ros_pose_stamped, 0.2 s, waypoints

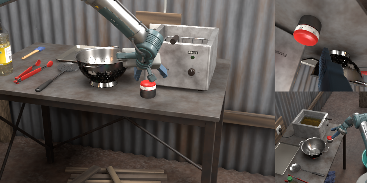R 744 6 896, 21 67 -71, -95 32 1, 90. Camera 69 -1211 1422, 44 81 -39, 88 -48 0
pose: {position: {x: 0.7441, y: 0.0058, z: 0.8964}, orientation: {x: -0.539, y: 0.751, z: 0.228, w: 0.306}}
gripper: {position: 0.0900}

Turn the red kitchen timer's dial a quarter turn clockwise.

pose: {position: {x: 0.7568, y: 0.0236, z: 0.8716}, orientation: {x: -0.539, y: 0.751, z: 0.227, w: 0.307}}
